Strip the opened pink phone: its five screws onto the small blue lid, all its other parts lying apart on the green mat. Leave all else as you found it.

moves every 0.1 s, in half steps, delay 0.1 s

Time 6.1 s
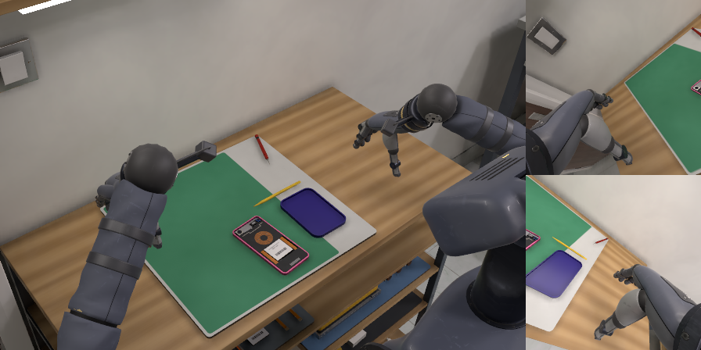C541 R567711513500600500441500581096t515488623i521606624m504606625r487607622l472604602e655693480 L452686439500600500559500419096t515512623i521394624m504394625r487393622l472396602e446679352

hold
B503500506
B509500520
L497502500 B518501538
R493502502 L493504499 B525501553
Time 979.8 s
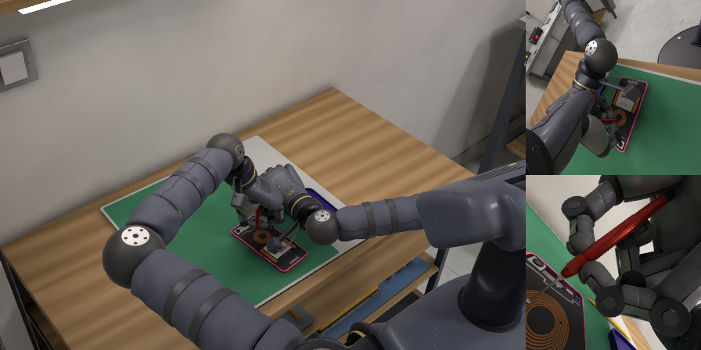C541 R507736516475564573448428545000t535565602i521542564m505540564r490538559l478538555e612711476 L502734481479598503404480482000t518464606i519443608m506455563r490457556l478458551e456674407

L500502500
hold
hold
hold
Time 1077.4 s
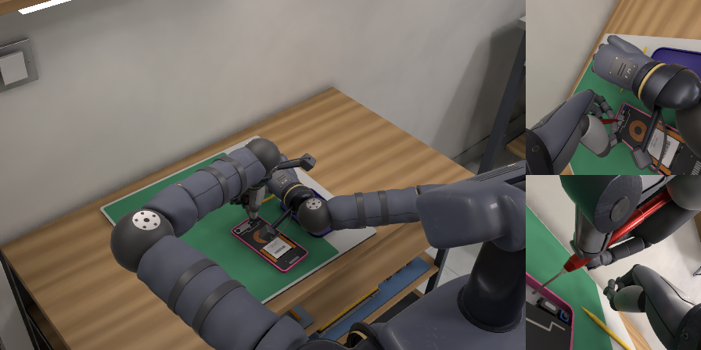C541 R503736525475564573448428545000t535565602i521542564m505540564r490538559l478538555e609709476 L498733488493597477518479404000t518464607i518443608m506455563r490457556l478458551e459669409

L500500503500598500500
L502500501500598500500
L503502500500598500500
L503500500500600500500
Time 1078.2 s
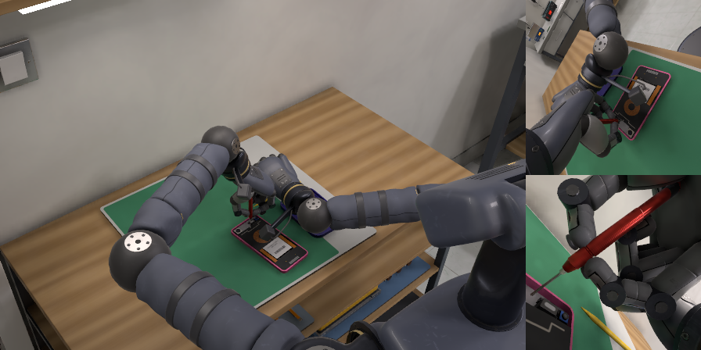C541 R503736525475564573448428545000t535565602i521542564m505540564r490538559l478538555e609708476 L499733489477597503407479470000t518464607i518443608m506455563r490457556l478458551e458679410

L500502500500534500500
L500502500500516500500
L500502500500502500500
L500500500500492500500e495490496
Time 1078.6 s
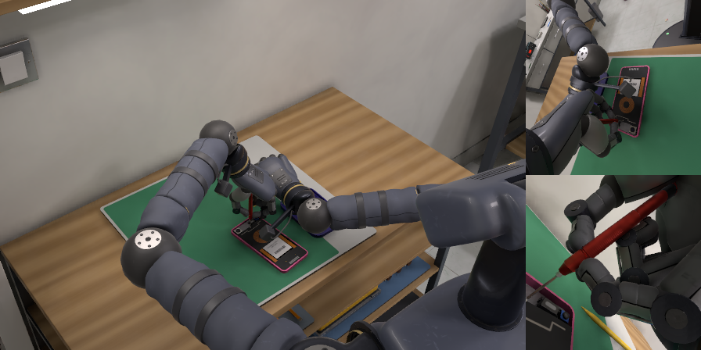C541 R503736525475564573448428545000t535565602i521542564m505540564r490538559l478538555e609708476 L499734489479597510402480498000t518464607i518443608m506455563r490457556l478458551e461682413

L498500499500490500500
L498500499500488500500
L500502500500488500500
L500502500500486500500
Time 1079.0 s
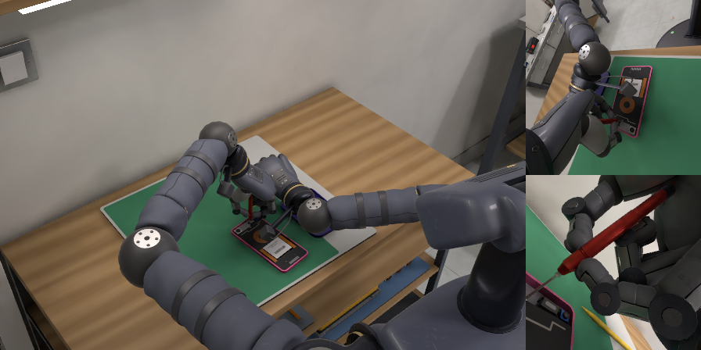C541 R503736525475564573448428545000t535565602i521542564m505540564r490538559l478538555e609709476 L499734489479597508402480492000t518464607i518443608m506455563r490457556l478458551e460680412

L500502500500486500500
L500502500500488500500
L500502500500490500500
hold
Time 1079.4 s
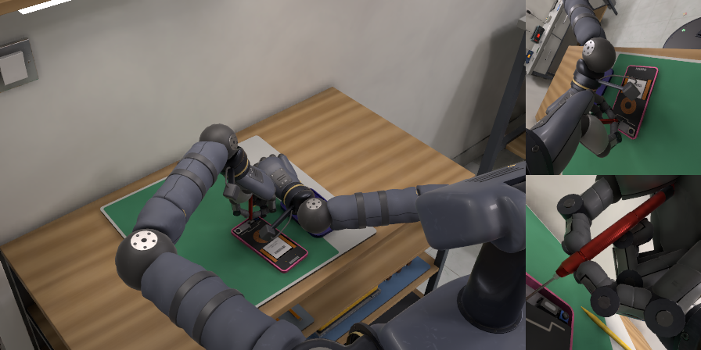C541 R503736525475564573448428545000t535565602i521542564m505540564r490538559l478538555e609709476 L499734489478597506404480482000t518464607i518443608m506455563r490457556l478458551e459680411

hold
hold
hold
L500502500499496502500
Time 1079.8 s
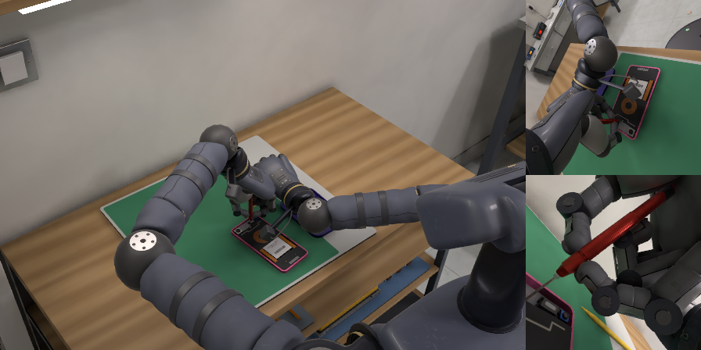C541 R503736525475564573448428545000t535565602i521542564m505540564r490538559l478538555e609709476 L499734489478597506404480480000t518464607i518443608m506455563r490457556l478458551e459680411

L500504500499490502500
L500504500500484500500
L498504499500480500500
L497504500500476500500
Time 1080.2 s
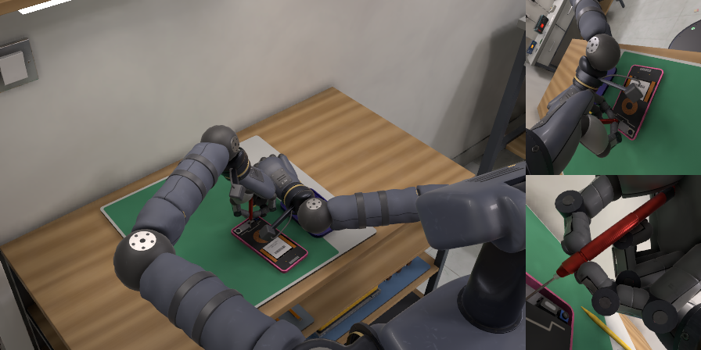C541 R503736525475564573448428545000t535565602i521542564m505540564r490538559l478538555e609709476 L499734489477597504406479473000t518464606i518443608m506455563r490457556l478458551e459680410

L497504500500472500500
L498504499500470500500
L497504500500470500500t499492496i501506497
L497504500500470500500e494490492
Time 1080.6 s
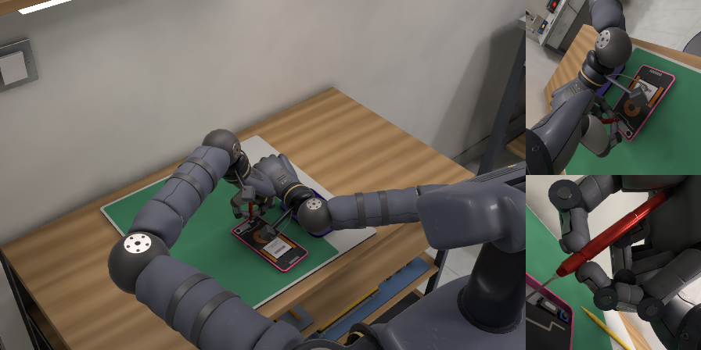C541 R503736525475564573448428545000t535565602i521542564m505540564r490538559l478538555e609709476 L498734489477597499413479455000t518464606i518443608m506455563r490457556l478458551e457679408

L498504499500468500500
L498504499500468500500
L497504500500470500500
L497504500500470500500
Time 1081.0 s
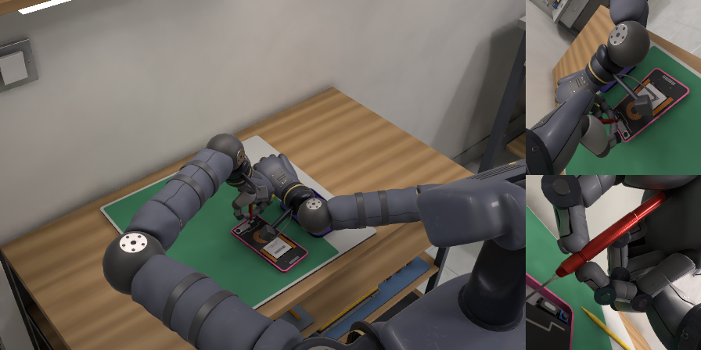C541 R503736524475564573448428545000t535565602i521542564m505540564r490538559l478538555e609708476 L498734489478597494426480436000t517464607i518443608m506454563r490457556l478458551e456677407

L497504500500470500500e498486496
L498504499499470502500
L498504499499470502500
L497504500500470500500
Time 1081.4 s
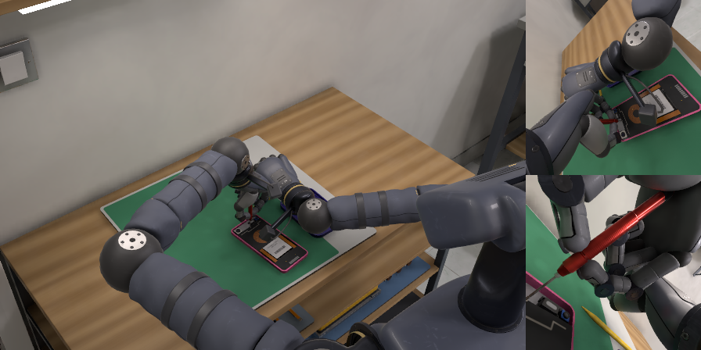C541 R503736524475564573448428545000t535565602i521542564m505540564r490538559l478538555e609709476 L498734488480597489442479421000t517464607i518443608m506454563r490457556l478458551e456674406

L497504500500470500500
L498504499499470502500
L498504499500470503500
L498504499502468501500
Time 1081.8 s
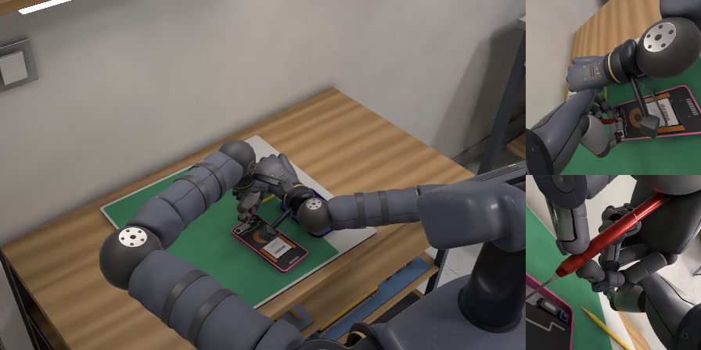C541 R503736524475564573448428545000t535565602i521542564m505540564r490538559l478538555e609709476 L498734488483597485461479410000t517464607i518443608m506454563r490457556l478458551e456673406

L498504499500470500500
L497504500500476500500e505488504
L500504500499484502500
L500504500499492502500
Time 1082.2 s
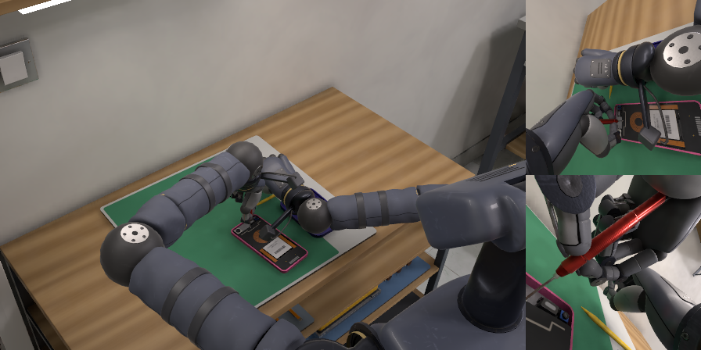C541 R503736525475564573448428545000t535565602i521542564m505540564r490538559l478538555e609709476 L498734488487597482481480404000t517464607i519443608m506454563r490457556l478458551e456671406

hold
hold
hold
hold
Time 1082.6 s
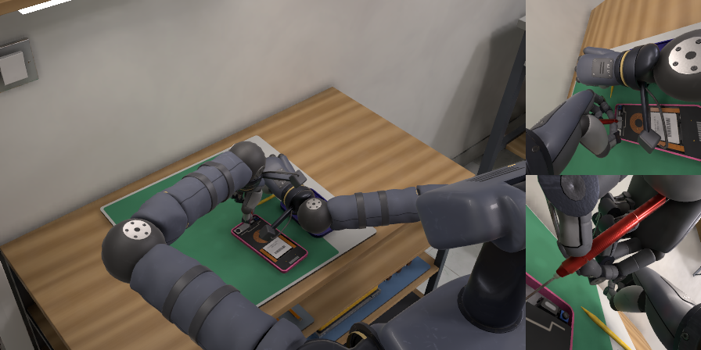C541 R503736524475564573448428545000t535565602i521542564m505540564r490538559l478538555e609709476 L498734488487597481485480403000t517464607i519443608m506454563r490457556l478458551e457670407

L498504499500496500500
L498504499500490500500
L498504499500486500500
L498504499499482502500
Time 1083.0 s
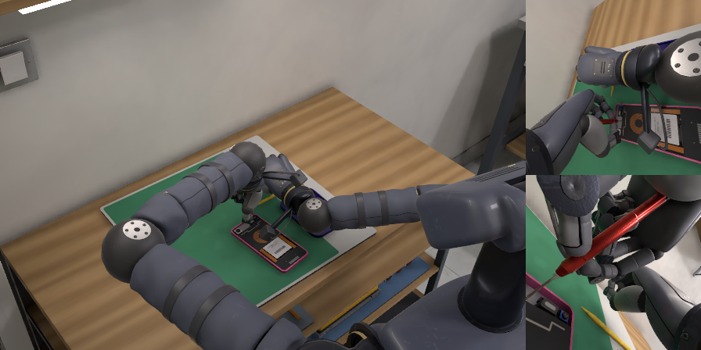C541 R503736525475564573448428545000t535565602i521542564m505540564r490538559l478538555e609709476 L498734488488597481488480403000t517464607i519443608m506454563r490457556l478458551e457670407

L498504499499476502500
L498504499498470499500
L498504499500470500500
L498504499499470502500
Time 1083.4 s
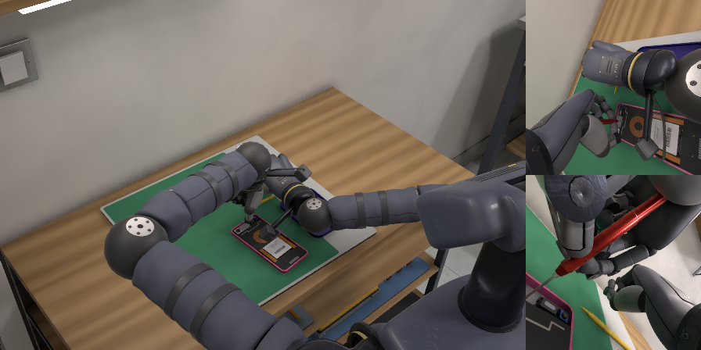C541 R503736525475564573448428545000t535565602i521542564m505540564r490538559l478538555e609709476 L498734488492597479508480402000t517464607i519443608m506454563r490457556l478458551e458669408

L498504499499470502500
L498504499500470500500
L500504497500470500500e511492512
L501504498499468502500
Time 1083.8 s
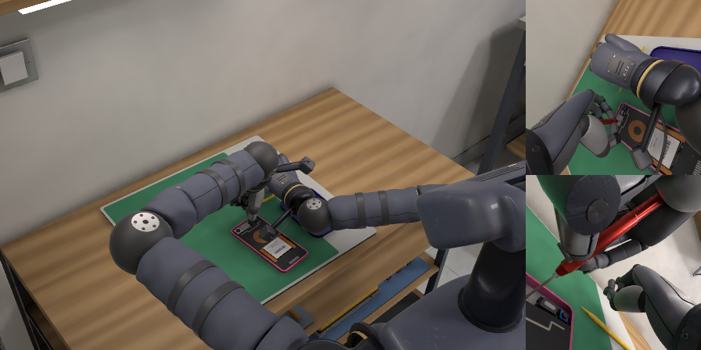C541 R503736525475564573448428545000t535565602i521542564m505540564r490538559l478538555e609709476 L498734487496597478527480406000t517464607i519443608m506454563r490457556l478458551e459669410

L500504500497468500500
L498504499498470499500
L500504497500470500500
L501504498499470502500t502491495i501505498
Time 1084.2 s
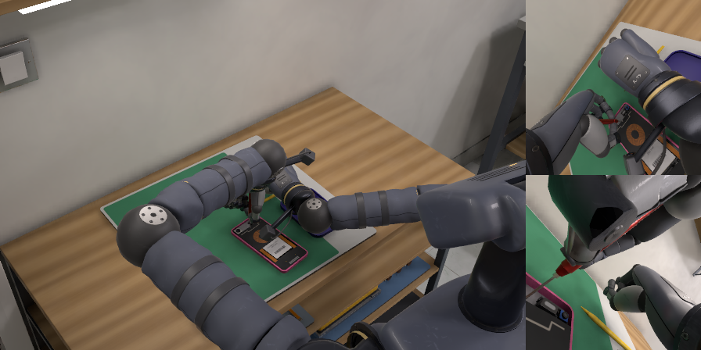C541 R503736525475564573448428545000t535565602i521542564m505540564r490538559l478538555e609709476 L498734487502597477548479415000t517464607i519443608m506454563r490457556l478458551e462668412

L501504498499470502500
L501504498499470502500
L500504497500470500500
L501504498498470499500e512494510
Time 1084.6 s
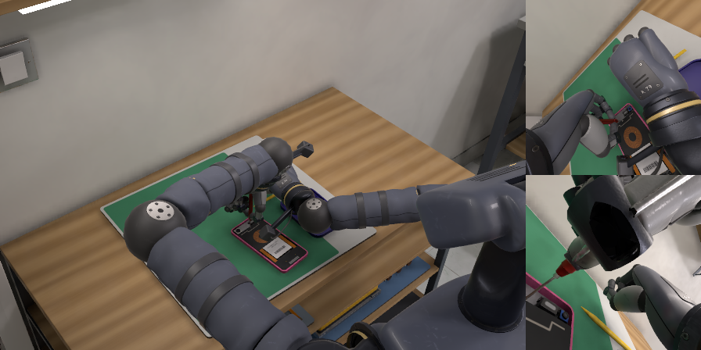C541 R503736524475564573448428545000t535565602i521542564m505540564r490538559l478538555e609709476 L498734487506597478566480428000t517464607i519443608m506454563r490457556l478458551e464668415

L501504498498470499500
L501504498499468502500
L501504498499470502500
L501504498498470499500
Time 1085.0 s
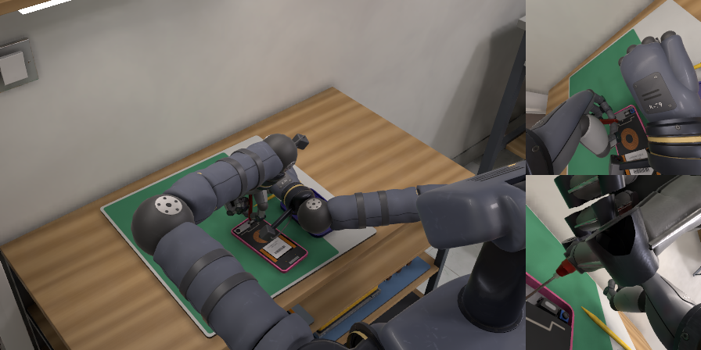C541 R503736525475564573448428545000t535565602i521542564m505540564r490538559l478538555e609709476 L499734487511597481581480445000t518464607i519443608m506454563r490457556l478458551e467667417

L501504498498470499500
L501504498500470500500
L501504498500470500500
L501504498497470500500
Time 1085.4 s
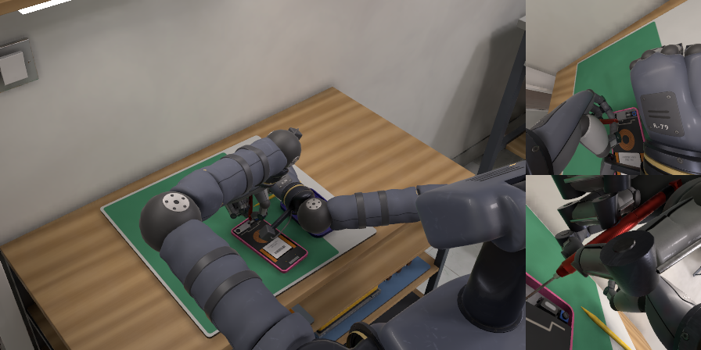C541 R503736525475564573448428545000t535565602i521542564m505540564r490538559l478538555e609709476 L499734487515597484591480464000t518464607i519443608m506454563r490457556l478458551e469668420

L501504498497468500500
L501504498500468500500
L501504498500470500500e514500511
L501504498498470499500
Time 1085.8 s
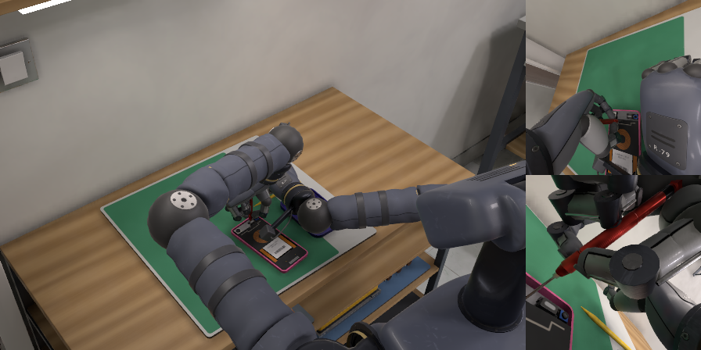C541 R503736525475564573448428545000t535565602i521542564m505540564r490538559l478538555e609709476 L499734487519597488597479486000t518464607i519443608m506455563r490457556l478458551e472669422

L501504498498470499500
L500504500498470499500
L501504498497470500500
L501504498499470502500
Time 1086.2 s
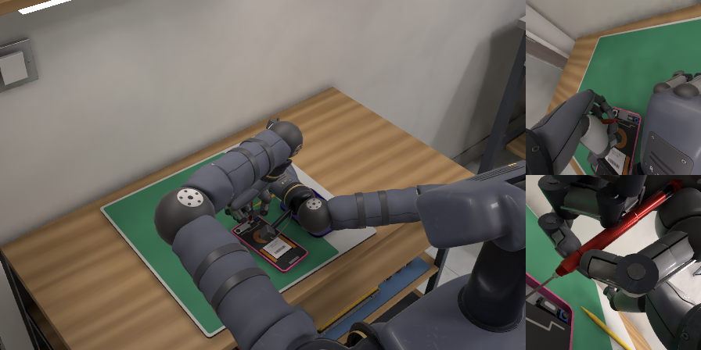C541 R503736525475564573448428545000t535565602i521542564m505540564r490538559l478538555e609709476 L499734487522597492597479508000t518464607i519443608m506455563r490457556l478458551e474670424

L503504500500476500500
L501504498498484499500
L500504500498492499500
hold
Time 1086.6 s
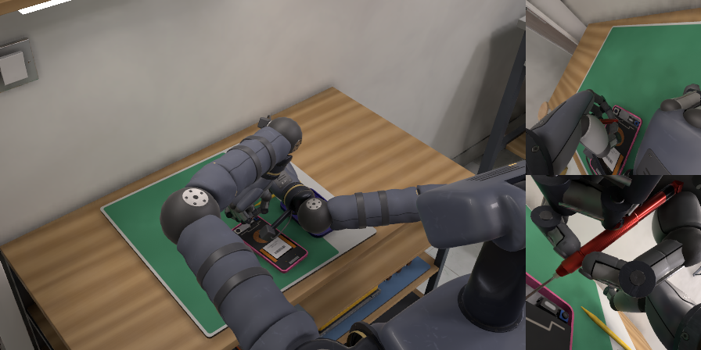C541 R503736525475564573448428545000t535565602i521542564m505540564r490538559l478538555e609709476 L500734487523597496595479525000t518464607i519443608m506455563r490457556l478458551e476671425

hold
hold
L500500500
L500496500500502500500
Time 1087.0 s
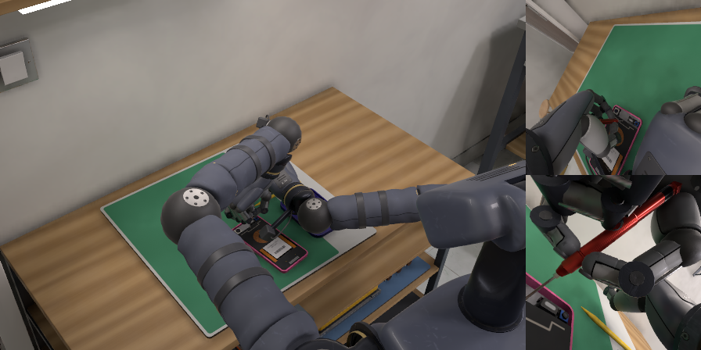C541 R503736524475564573448428545000t535565602i521542564m505540564r490538559l478538555e609709476 L500734487523597496594479526000t518464607i519443608m506455563r490457556l478458551e476671425

L500496500500514500500
L500494500500530500500
L498494499500552500500e485482487
L497496500500572500500
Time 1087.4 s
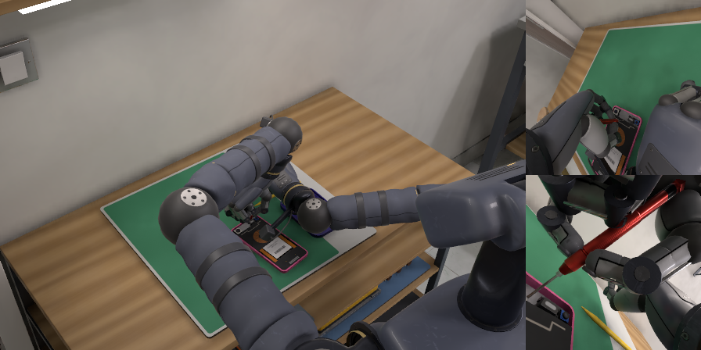C541 R503736525475564573448428545000t535565602i521542564m505540564r490538559l478538555e609709476 L500733487522597493597479515000t518464607i519443608m506455563r490457556l478458551e475670424

L499496502500586500500
L497498503500594500500
L497500503500596500500e461490462
L499500502500598500500
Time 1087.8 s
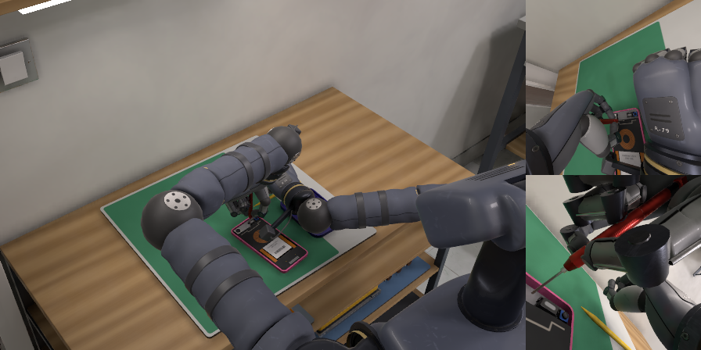C541 R503736525475564573448428545000t535565602i521542564m505540564r490538559l478538555e609709476 L499733487514597481588479456000t518464607i519443608m506455563r490457556l478458551e468668419

L500498503500598500500
L500498503500598500500e462508461
L500500503500598500500
L502500501500598500500
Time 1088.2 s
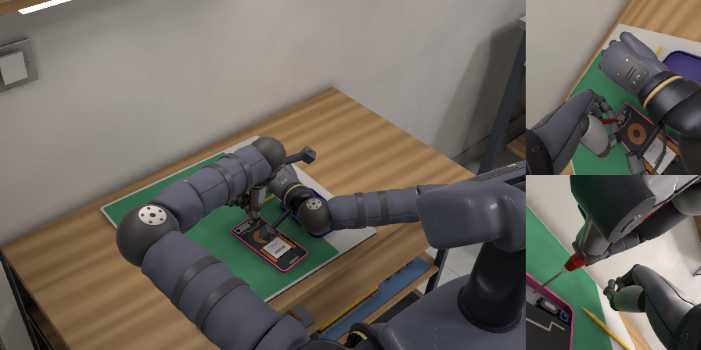C541 R503736525475564573448428545000t535565602i521542564m505540564r490538559l478538555e609709476 L498733487498597477535479409000t518464607i519443608m506455563r490457556l478458551e460668411

L502500501501598498500e479516478
L502500501501598498500
L503500503500598500500
L502502501500598500500
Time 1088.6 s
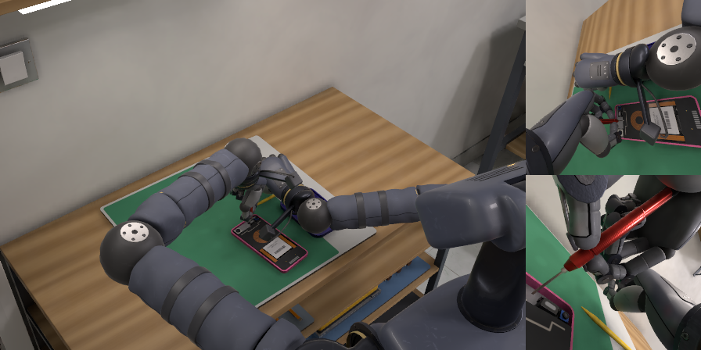C541 R503736525475564573448428545000t535565602i521542564m505540564r490538559l478538555e609709476 L498733488483597484464479409000t518464607i519443608m506455563r490457556l478458551e456671406

L502500501500600500500
L503500500500598500500e516522521
L504502498500588500500
L503502500500574500500
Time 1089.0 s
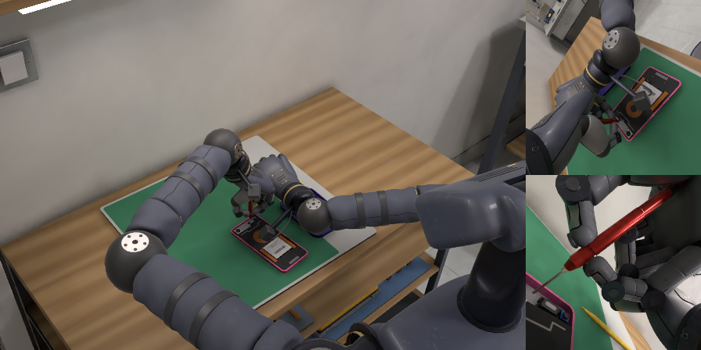C541 R503736525475564573448428545000t535565602i521542564m505540564r490538559l478538555e609709476 L498733489477597502409479464000t518464607i519443608m506455563r490457556l478458551e458679410

L503502500500554500500
L501502498500536500500
hold
L500500500500500500500
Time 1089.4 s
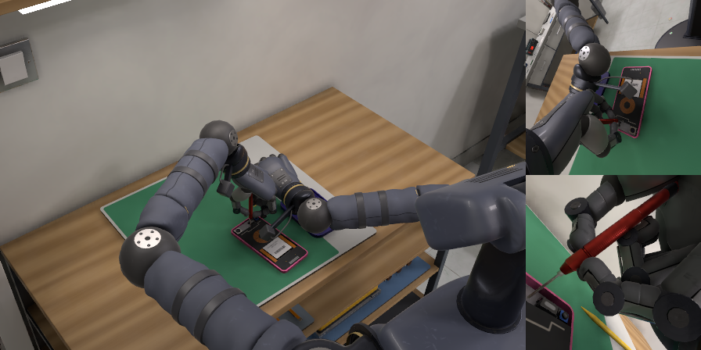C541 R503736525475564573448428545000t535565602i521542564m505540564r490538559l478538555e609709476 L499734489479597509402480497000t518464607i519443608m506455563r490457556l478458551e461681413

L500500500502492501500
L500502500502490501500
L499502502500488500500
L500502500500488500500
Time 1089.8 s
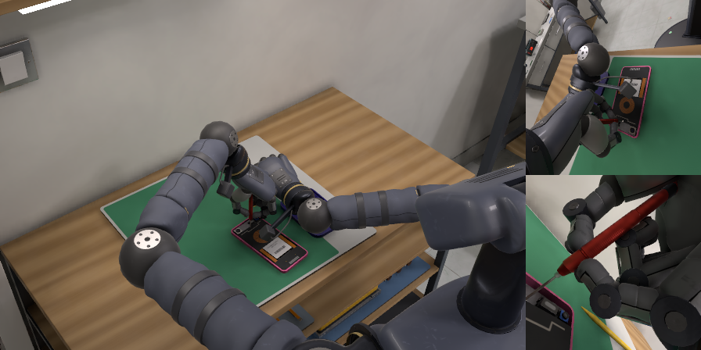C541 R503736525475564573448428545000t535565602i521542564m505540564r490538559l478538555e609709476 L499734489479597509402479494000t518464607i519443608m506455563r490457556l478458551e461681413

L500500500500488500500
L500500500500486500500
L500502500500486500500e495492496
L500502500500490500500
